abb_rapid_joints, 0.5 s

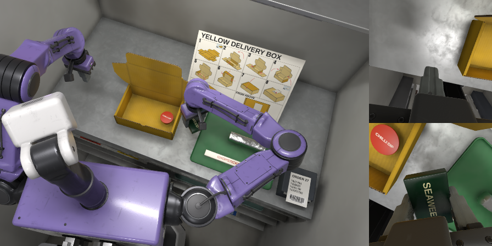R joints 98 57 71 117 -64 -92 54, 442 -209 121, 0 0 -100, 54 -84 1, 57. L joints 148 -11 -2 100 29 -56 -1, 520 212 208, 1 0 -100, -18 -98 0, 0. Torso joints 783. Base. Camera -74 -209 1186, 42 3 -91, 13 -99 3
T_ROB_R: MoveAbsJ [98.3,57.0,70.8,117.1,-64.4,-92.2,54.4], vmax, fine, tool0;
T_ROB_R: g_MoveTo 57.0;
T_ROB_L: MoveAbsJ [148.0,-11.0,-2.4,99.7,29.0,-56.3,-1.1], vmax, fine, tool0;
T_ROB_L: g_MoveTo 0.0;
Set_torso [783.3];
Set_base [0.0,0.0,0.0];

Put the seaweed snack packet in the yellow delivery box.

T_ROB_R: MoveAbsJ [94.2,43.2,75.1,111.5,-64.2,-92.5,39.2], vmax, fine, tool0;
T_ROB_R: g_MoveTo 51.4;
T_ROB_L: MoveAbsJ [147.6,-11.0,-2.4,99.7,28.9,-55.8,-1.3], vmax, fine, tool0;
T_ROB_L: g_MoveTo 0.5;
Set_torso [786.5];
